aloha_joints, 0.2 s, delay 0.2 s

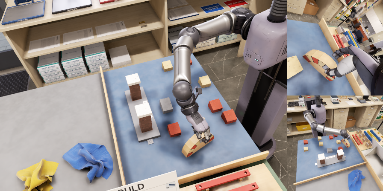R joints 94 9 80 63 -55 -57 -49, 527 140 91, 0 0 -100, -7 100 0, 44, tips 13 11 104, 20 68 105, 6 68 105, -8 34 55. Torso joints 749. Base. Camera 898 499 868, -27 -63 -73, -86 49 -10
[1.638, 0.154, 1.403, 1.108, -0.964, -0.993, -0.863, 0.55, 0.013, 0.011, 0.104, 0.020, 0.068, 0.105, 0.006, 0.068, 0.105, -0.008, 0.034, 0.055, 0.749, 0.000, 0.000, 0.000]

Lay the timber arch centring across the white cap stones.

[1.592, 0.144, 1.377, 1.092, -0.970, -0.951, -0.895, 0.26, 0.013, 0.023, 0.104, 0.020, 0.056, 0.105, 0.006, 0.056, 0.105, -0.008, 0.034, 0.056, 0.750, 0.000, 0.000, 0.000]
